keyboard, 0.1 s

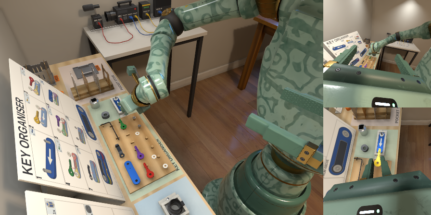R -117 509 539, -48 77 43, 67 0 74, 20. L 179 223 236, -67 7 74, 74 12 66, 110. Base. Camera 577, 1 69 73, 100 -1 0

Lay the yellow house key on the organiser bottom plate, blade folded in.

R> a1 f3 w7 x6
